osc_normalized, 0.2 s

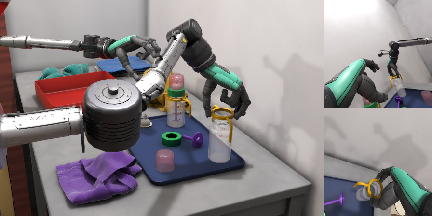R 715 -40 135, -1 1 -100, 93 -36 -1, 53, tips 15 12 124, 24 80 125, 6 79 126, -10 43 56, -22 42 51. L 596 188 204, 34 -77 -55, -48 36 -80, 73, tips 15 -3 125, 23 -91 125, 7 -91 125, -10 -41 66, -22 -39 60. Base. Camera 217 -855 530, 35 86 -38, 93 -38 1

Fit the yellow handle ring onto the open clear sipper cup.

[-0.006, 0.004, -0.059, -0.036, 0.000, -0.021, 0.20, 0.000, 0.000, 0.000, 0.000, 0.000, 0.000, 0.000, 0.000, 0.000, 0.000, 0.000, 0.000, 0.000, 0.000, 0.000, 0.000, 0.000, 0.000, 0.000, 0.000, 0.000, -0.52, 0.000, 0.000, 0.000, 0.000, 0.000, 0.000, 0.000, 0.000, 0.000, 0.000, 0.000, 0.000, 0.000, 0.000, 0.000, 0.000, 0.000, 0.000]
